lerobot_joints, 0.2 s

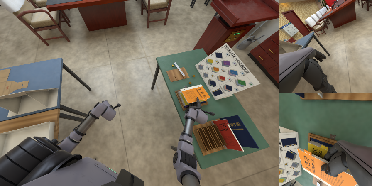R joints 20 2 58 6 -29 160, 672 -305 90, 98 18 -8, -4 -21 -98, 1, tips 15 37 124, 21 54 125, 5 52 124, -11 50 121, -28 49 109. L joints -25 21 122 162 86 -96, 290 339 75, 6 -2 -100, -31 -95 -1, 96, tips 15 12 123, 26 -105 124, 5 -106 125, -16 -106 122, -40 -102 103. Torso joints 590. Base. Camera 212 25 878, 35 17 -92, 43 -90 0
{"right_j1.pos": 20.3, "right_j2.pos": 2.1, "right_j3.pos": 58.2, "right_j4.pos": 6.1, "right_j5.pos": -29.4, "right_j6.pos": 159.6, "right_grip.pos": 1, "right_thumb_x.pos": 14.6, "right_thumb_y.pos": 37.3, "right_thumb_z.pos": 124.2, "right_index_x.pos": 21.0, "right_index_y.pos": 53.6, "right_index_z.pos": 125.0, "right_middle_x.pos": 5.0, "right_middle_y.pos": 52.4, "right_middle_z.pos": 124.4, "right_ring_x.pos": -11.0, "right_ring_y.pos": 49.8, "right_ring_z.pos": 121.5, "right_little_x.pos": -28.4, "right_little_y.pos": 48.8, "right_little_z.pos": 108.7, "left_j1.pos": -25.2, "left_j2.pos": 20.9, "left_j3.pos": 121.7, "left_j4.pos": 162.4, "left_j5.pos": 86.4, "left_j6.pos": -96.4, "left_grip.pos": 100, "left_thumb_x.pos": 15.0, "left_thumb_y.pos": 12.0, "left_thumb_z.pos": 123.1, "left_index_x.pos": 25.9, "left_index_y.pos": -105.4, "left_index_z.pos": 124.4, "left_middle_x.pos": 5.0, "left_middle_y.pos": -106.2, "left_middle_z.pos": 125.3, "left_ring_x.pos": -16.1, "left_ring_y.pos": -106.4, "left_ring_z.pos": 121.7, "left_little_x.pos": -39.7, "left_little_y.pos": -102.0, "left_little_z.pos": 103.2, "t1.pos": 589.8, "forward.pos": 0.0, "left.pos": 0.0, "turn_left.pos": 0.0}

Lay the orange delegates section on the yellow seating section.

{"right_j1.pos": 20.7, "right_j2.pos": 2.4, "right_j3.pos": 57.4, "right_j4.pos": 6.8, "right_j5.pos": -28.9, "right_j6.pos": 159.2, "right_grip.pos": 0, "right_thumb_x.pos": 21.5, "right_thumb_y.pos": 79.3, "right_thumb_z.pos": 99.6, "right_index_x.pos": 19.0, "right_index_y.pos": 31.1, "right_index_z.pos": 113.1, "right_middle_x.pos": 5.0, "right_middle_y.pos": 46.3, "right_middle_z.pos": 122.0, "right_ring_x.pos": -10.0, "right_ring_y.pos": 41.9, "right_ring_z.pos": 117.5, "right_little_x.pos": -29.1, "right_little_y.pos": 47.9, "right_little_z.pos": 108.6, "left_j1.pos": -25.2, "left_j2.pos": 20.9, "left_j3.pos": 121.7, "left_j4.pos": 162.4, "left_j5.pos": 86.4, "left_j6.pos": -96.5, "left_grip.pos": 100, "left_thumb_x.pos": 15.0, "left_thumb_y.pos": 11.9, "left_thumb_z.pos": 123.1, "left_index_x.pos": 25.9, "left_index_y.pos": -105.4, "left_index_z.pos": 124.4, "left_middle_x.pos": 5.0, "left_middle_y.pos": -106.2, "left_middle_z.pos": 125.3, "left_ring_x.pos": -16.1, "left_ring_y.pos": -106.4, "left_ring_z.pos": 121.6, "left_little_x.pos": -39.7, "left_little_y.pos": -102.0, "left_little_z.pos": 103.2, "t1.pos": 589.9, "forward.pos": -0.1, "left.pos": 0.1, "turn_left.pos": 0.0}
